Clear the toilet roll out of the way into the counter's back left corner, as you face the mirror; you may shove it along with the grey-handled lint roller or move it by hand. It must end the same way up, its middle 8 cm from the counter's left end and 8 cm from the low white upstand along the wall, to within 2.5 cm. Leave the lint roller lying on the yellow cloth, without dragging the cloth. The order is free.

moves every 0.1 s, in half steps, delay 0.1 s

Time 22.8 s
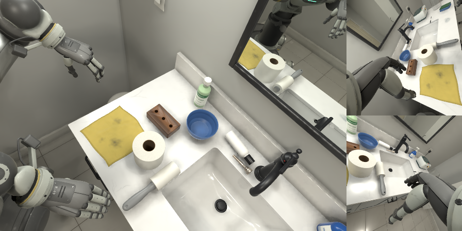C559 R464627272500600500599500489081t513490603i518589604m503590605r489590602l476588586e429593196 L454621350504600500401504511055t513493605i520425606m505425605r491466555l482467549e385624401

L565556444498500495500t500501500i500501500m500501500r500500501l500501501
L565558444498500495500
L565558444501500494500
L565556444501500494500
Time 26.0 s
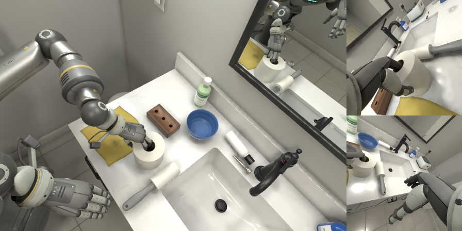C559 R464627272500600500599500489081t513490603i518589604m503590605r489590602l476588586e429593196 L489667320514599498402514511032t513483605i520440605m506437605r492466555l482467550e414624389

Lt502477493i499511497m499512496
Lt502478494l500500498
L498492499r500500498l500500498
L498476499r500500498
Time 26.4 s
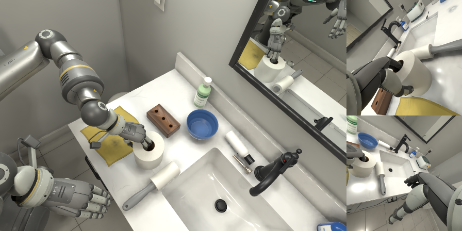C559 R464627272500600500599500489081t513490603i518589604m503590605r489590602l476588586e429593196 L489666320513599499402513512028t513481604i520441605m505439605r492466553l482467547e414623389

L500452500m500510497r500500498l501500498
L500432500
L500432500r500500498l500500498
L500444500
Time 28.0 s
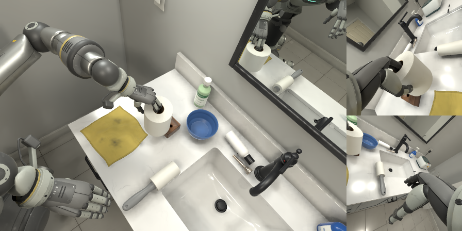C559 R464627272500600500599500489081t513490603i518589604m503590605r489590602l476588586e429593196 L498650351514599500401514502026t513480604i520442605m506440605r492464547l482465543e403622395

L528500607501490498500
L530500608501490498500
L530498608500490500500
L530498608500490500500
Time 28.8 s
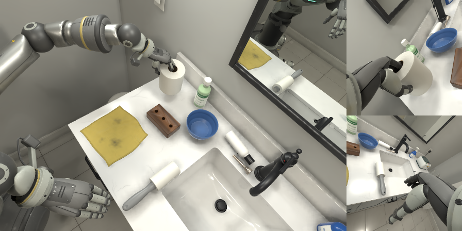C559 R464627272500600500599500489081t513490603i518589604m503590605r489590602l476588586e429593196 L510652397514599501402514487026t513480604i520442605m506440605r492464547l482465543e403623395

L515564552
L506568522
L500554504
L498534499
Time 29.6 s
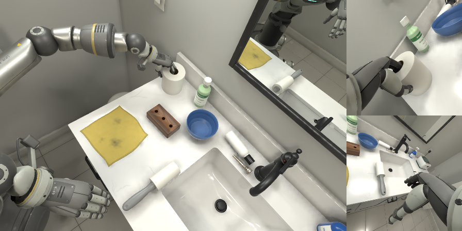C559 R464627272500600500599500489081t513490603i518589604m503590605r489590602l476588586e429593196 L512667404514599502402514486026t513480604i520442605m506440605r492464547l482465543e405626394

Lt500495499i500502499m500502499
L501502503t500501500i500499500m500499500
hold
L500502500i500499500m500499500
Lt500500499i500499500m500499500
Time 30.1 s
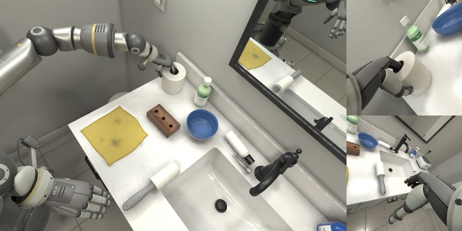C559 R464627272500600500599500489081t513490603i518589604m503590605r489590602l476588586e429593196 L512667404514599502402514486031t513483604i520440605m506438605r492464547l482465543e405626394

L500498500t500502500i500497500m500497500
L500494500t500506500i500493500m500493500r500501502l500501502
L500478500t500511500i500490500m500491500r500503503l500501503
L501458498t500502500i500498500m500499500r500501505l501502503
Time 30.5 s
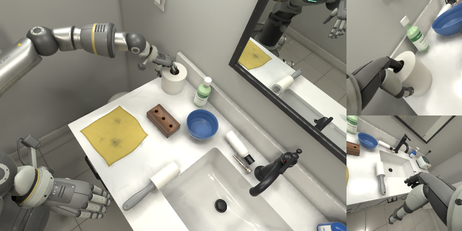C559 R464627272500600500599500489081t513490603i518589604m503590605r489590602l476588586e429593196 L512664404514599502402514486046t513490604i520432605m506430605r492466550l482466545e405625394

L500438491t500501500i500498500m499499500r500501503l501501504
L499434477502504501500t500503500i500496500m499496500r500500502l500500503
L498456444501516503500t500507500i500492500m500492500r500500502l500500503
L500484413501526503500t500510500i500490500m500490500
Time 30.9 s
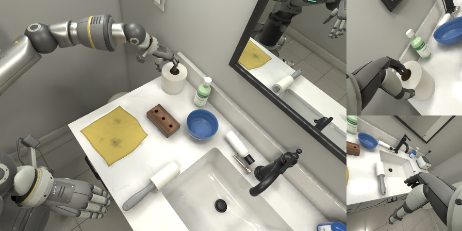C559 R464627272500600500599500489081t513490603i518589604m503590605r489590602l476588586e429593196 L512653398513599502401513491052t513493604i520428605m505427605r492466553l482467548e405622394

L501502398501528503500t500510500i500490500m500490500r500500502
L500508395503528504500m500494500r500500502l500500501
L498508394502530505500t500504500m500498500e521502491
L499508393500530504500
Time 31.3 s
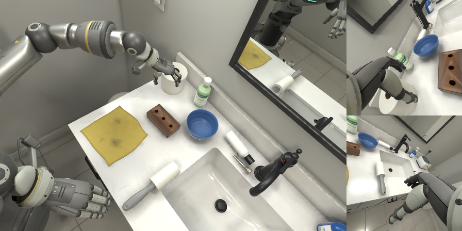C559 R464627272500600500599500489081t513490603i518589604m503590605r489590602l476588586e429593196 L511654376511599501401511512071t513503604i520419605m505418605r492466555l482467550e408621393

L500510395500528504500
L500506395501528503500
L498506394501530503500
L498508394502530505500
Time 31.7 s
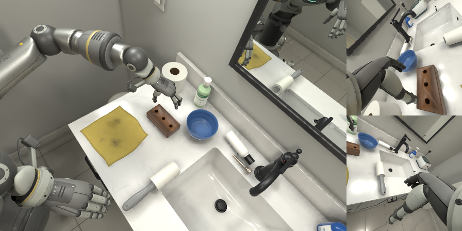C559 R464627272500600500599500489081t513490603i518589604m503590605r489590602l476588586e429593196 L511655353508600499406508533072t513503604i520418605m505418605r492466555l482467550e413620389

L500510395502528505500e540500472
L500508395501528503500
L498510394501528503500
L499510393501528503500
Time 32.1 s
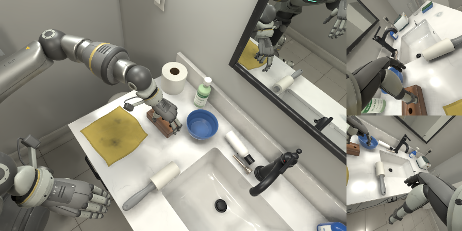C559 R464627272500600500599500489081t513490603i518589604m503590605r489590602l476588586e429593196 L511658327505600499416504554072t513503604i520418605m505418605r492466555l482467550e422619383

L501514394502530505500
L499516397502530505500e549504452
L499518402501528503500e546508452
L498520408501526503500e543508451
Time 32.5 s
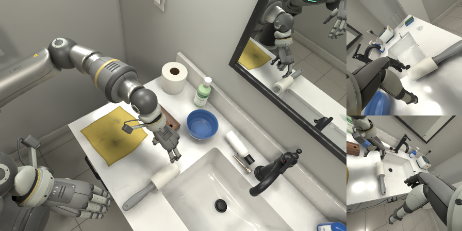C559 R464627272500600500599500489081t513490603i518589604m503590605r489590602l476588586e429593196 L511661306501600500430501571072t513503604i520418605m505418605r492466555l482467550e432619373

L500518425501520503500
L499512447499514502500
L500508475
L501502494500502500500
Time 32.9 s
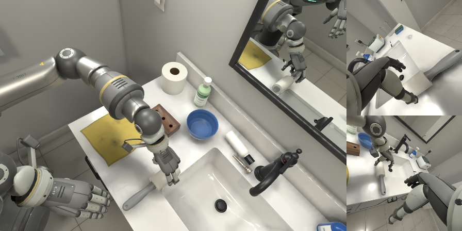C559 R464627272500600500599500489081t513490603i518589604m503590605r489590602l476588586e429593196 L511664296500600500436500577072t513503604i520418605m505418605r492466555l482467550e438620366

L500500500
hold
L500502500
L501518498
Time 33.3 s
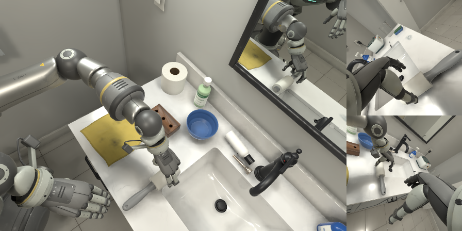C559 R464627272500600500599500489081t513490603i518589604m503590605r489590602l476588586e429593196 L511664296500600500436500577072t513503604i520418605m505418605r492466555l482467550e438620365

L501534498t500498500i500501500m500501500
L501548498t500495500i500505500m500505500
L501554498t500495500
L501552498t500496500i500504500m500504500e504508497
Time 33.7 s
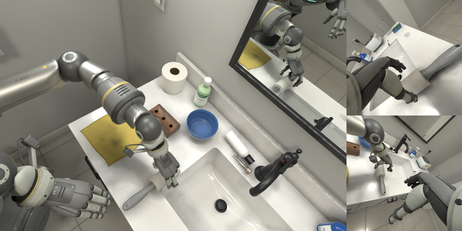C559 R464627272500600500599500489081t513490603i518589604m503590605r489590602l476588586e429593196 L511673295500600500436500577064t513499604i520423605m505422605r492466555l482467550e438624365

L500542500t500494500m500502500
L500522500t500499500
hold
hold
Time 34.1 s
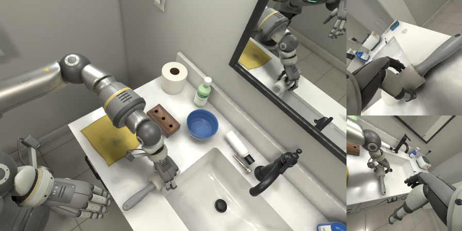C559 R464627272500600500599500489081t513490603i518589604m503590605r489590602l476588586e429593196 L511678295500600500436500577059t513496604i520424605m505424605r492466555l482467550e439624365

Lt500498500i500501500m500502500
L500504500t500494500i500505500m500505500
Lt500491500i500508500m500508500
Lt500489500i500510500m500510500
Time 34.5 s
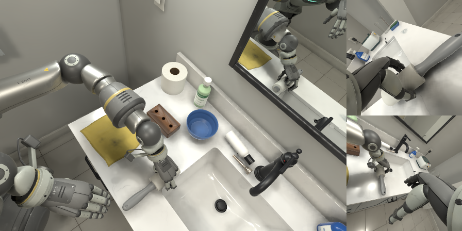C559 R464627272500600500599500489081t513490603i518589604m503590605r489590602l476588586e429593196 L511678295500600500436500577051t513493605i520429605m505429605r492466555l482467550e439624365

Lt500501500i500510500m500511500
Lt500495500i499500500m500500499
Lt501487499i499502500m500502499r500500499l500500498
Lt501478497i499504499m500504498r500500498
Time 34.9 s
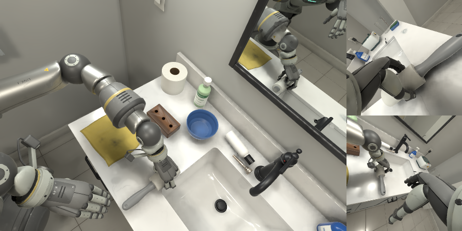C559 R464627272500600500599500489081t513490603i518589604m503590605r489590602l476588586e429593196 L511678295500600500436500577048t513493605i520432606m505432605r492466554l482467549e439624365

L499500502i500506499m500506498r500500498l501500498
L500484500t501480497i500509499m500509498r500500498l501499498
L500464500r500500498
L500450500i499510499m500510498r500500498l500500498
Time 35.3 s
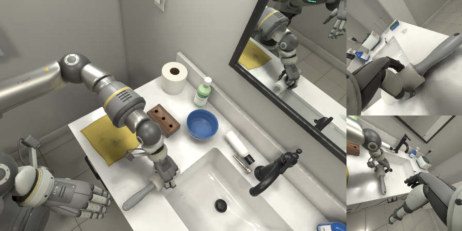C559 R464627272500600500599500489081t513490603i518589604m503590605r489590602l476588586e429593196 L511675296500600500436500577046t513490604i520432605m506431605r492466552l483466547e439623365

L500450500r500500498l500500498
L501470498
Lr500500498l500500498
L500500500
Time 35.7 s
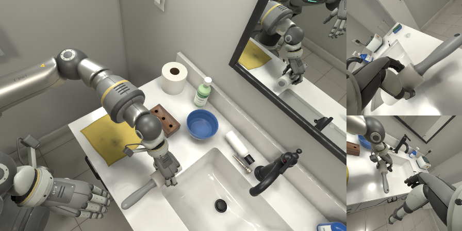C559 R464627272500600500599500489081t513490603i518589604m503590605r489590602l476588586e429593196 L511669295500600500436500577046t513490604i520432605m506432605r492466549l482466544e438620365

hold
L496498503r499499499l500499499
L488500514500494500500
L475500530500488500500
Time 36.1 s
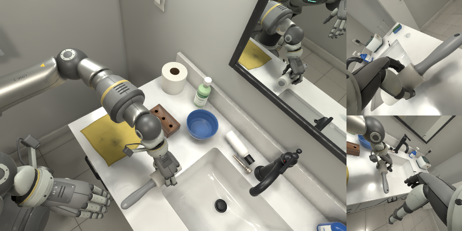C559 R464627272500600500599500489081t513490603i518589604m503590605r489590602l476588586e429593196 L509669297500600500434500575046t513490604i520432605m506432605r491465548l482465543e437619366

L457498549500478500500
L444498565500472500500r500499499
L437500573500468500500e432502570
L436502576499466502500
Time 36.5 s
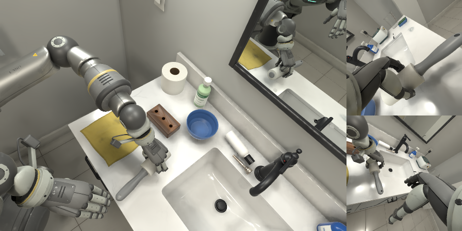C559 R464627272500600500599500489081t513490603i518589604m503590605r489590602l476588586e429593196 L497669311501600500420501560046t513490604i520432605m506432605r491464547l482465543e426618379

L436500576499466502500
L434498575500466500500
L434500576502466501500
L433500577501466503500
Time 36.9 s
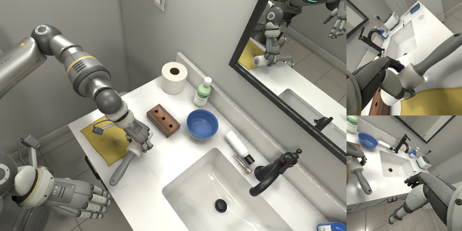C559 R464627272500600500599500489081t513490603i518589604m503590605r489590602l476588586e429593196 L485669326501600500408501540046t513490604i520432605m506432605r491464547l482465543e408621392

L435500578499466502500
L436500576500466500500
L437504573502466501500
L441510566502468501500
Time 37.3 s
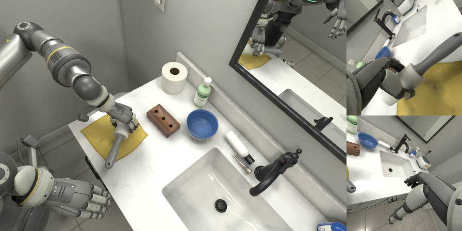C559 R464627272500600500599500489081t513490603i518589604m503590605r489590602l476588586e429593196 L469669344500600500401500513046t513490604i520432605m506432605r491464547l482465543e389627400

L458528548500478500500
L476544528500488500500
L492544511
L498532504
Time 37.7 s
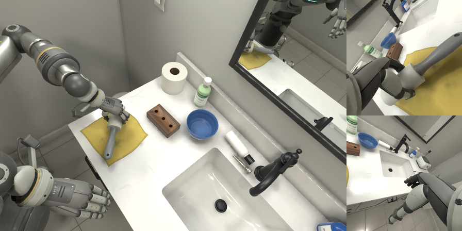C559 R464627272500600500599500489081t513490603i518589604m503590605r489590602l476588586e429593196 L465677349500600500400500504046t513490604i520432605m506432605r491464547l482465543e380632402

L500516500
hold
hold
L500502500
Lt500485498i500507499m499507499
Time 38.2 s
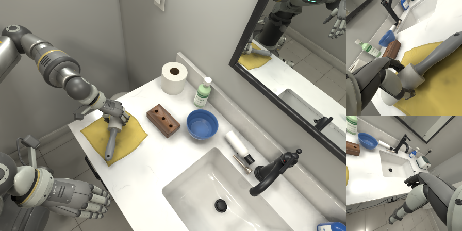C559 R464627272500600500599500489081t513490603i518589604m503590605r489590602l476588586e429593196 L465678349500600500400500505047t513491604i520431605m505431605r491464547l482465543e380632402

Lt500495500i500502500m500502500
L500500500t500501500i500499500m500499500
hold
Li500499500m500499500
L500498500t500501500i500499500m500499500
L500494500t500503500i500497500m500497500
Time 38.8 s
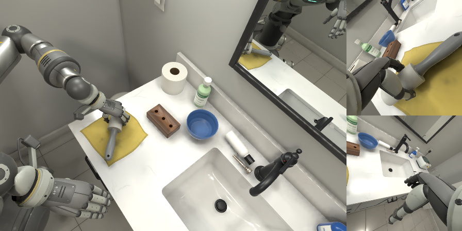C559 R464627272500600500599500489081t513490603i518589604m503590605r489590602l476588586e429593196 L464678349500600500400500505050t513493604i520430605m506430605r491464547l482465543e380632402

L500480500t500507500i500494500m500494500r500500501l500500501
L500462500t500508500i500491500m500491500r500501503l501502503
L499442502t500508500i500491500m500491500r500503504l500502504
L493430505r500501505l500501502
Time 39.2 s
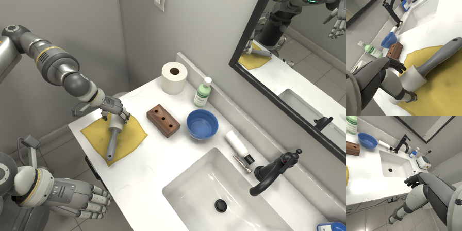C559 R464627272500600500599500489081t513490603i518589604m503590605r489590602l476588586e429593196 L464669350500600500400500505070t513502604i520419605m506420605r492466551l482467546e380632402

L475434521t500502500l500500501
L456444535r500499503l500500501e449516506
Re499498502 L439460549r500500502e427526501
L428472557r500500502l500500501e413538496
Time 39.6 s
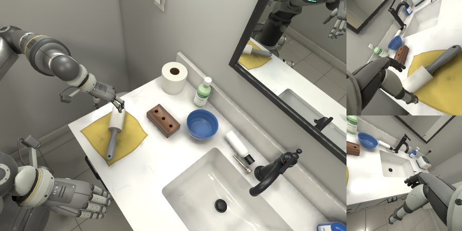C559 R464627272500600500599500489081t513490603i518589604m503590605r489590602l476588586e429593196 L454658358501600500400501505072t513503604i520418605m506418605r492466554l482467547e370635402

L424478561l501500501e411546488
L426478560l501500501e418544483
L427478558l500500501e425538479
L435478553l500500502e434534480
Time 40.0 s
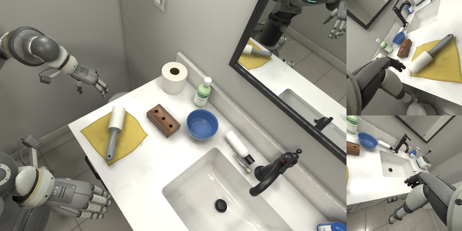C559 R464627272500600500599500489081t513490603i518589604m503590605r489590602l476588586e429593196 L440654369501600500400501505072t513503604i520418605m506418605r492466555l482467548e351644399

L447486542
L463490530
L480494516
hold
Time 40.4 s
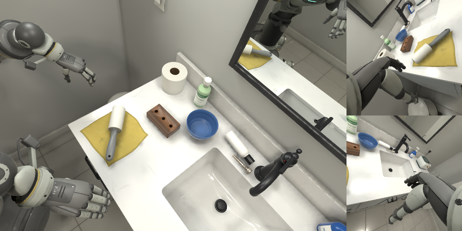C559 R464627272500600500599500489081t513490603i518589604m503590605r489590602l476588586e429593196 L431651376501600500400501505072t513503604i520418605m506418605r492466555l482467550e344649396

hold
hold
hold
hold
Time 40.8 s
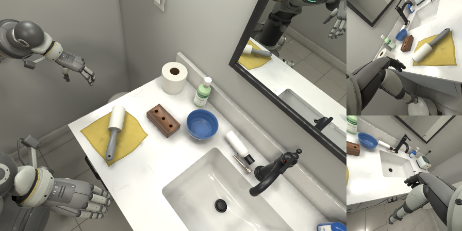C559 R464627272500600500599500489081t513490603i518589604m503590605r489590602l476588586e429593196 L431651376500600500400500505072t513503604i520418605m506418605r492466555l482467550e344649396

hold
hold
hold
hold
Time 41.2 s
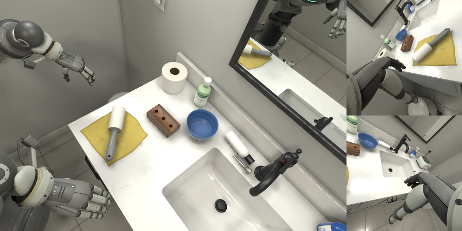C559 R464627272500600500599500489081t513490603i518589604m503590605r489590602l476588586e429593196 L431651376500600500400500505072t513503604i520418605m506418605r492466555l482467550e344649396

hold
